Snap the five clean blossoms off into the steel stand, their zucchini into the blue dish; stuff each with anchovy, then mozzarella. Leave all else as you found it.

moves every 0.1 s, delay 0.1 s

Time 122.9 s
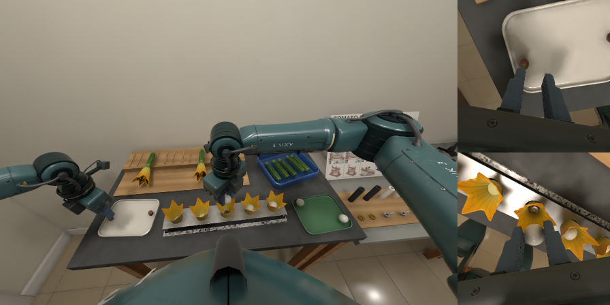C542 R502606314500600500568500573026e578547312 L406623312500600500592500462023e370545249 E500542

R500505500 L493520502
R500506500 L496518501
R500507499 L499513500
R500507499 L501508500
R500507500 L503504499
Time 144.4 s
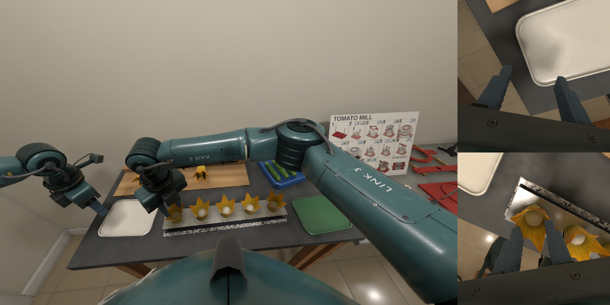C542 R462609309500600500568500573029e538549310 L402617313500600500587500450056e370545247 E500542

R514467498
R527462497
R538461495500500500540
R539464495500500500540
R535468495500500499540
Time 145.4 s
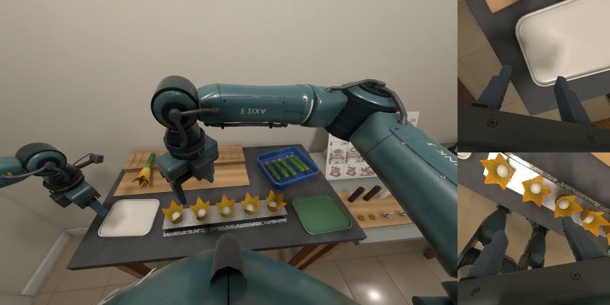C542 R485582306499600500568500573080e560535314 L402617313500600500587500450056e370545247 E500542

hold
hold
hold
hold
hold
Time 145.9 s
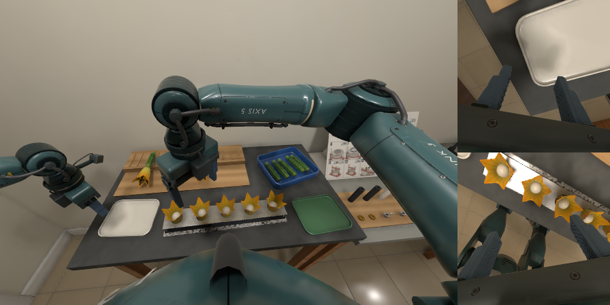C542 R485582306500600500568500573090e560535314 L402617313500600500587500450056e370545247 E500542

hold
hold
hold
hold
hold
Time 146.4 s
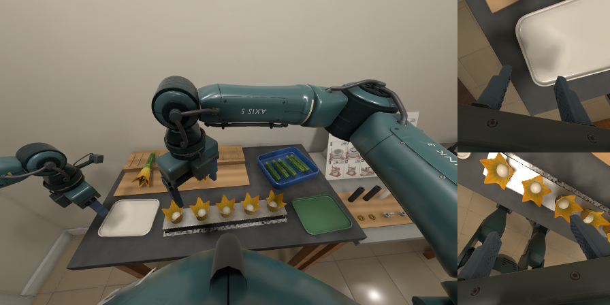C542 R485582306500600500568500573090e560535314 L402617313500600500587500450056e370545247 E500542

done
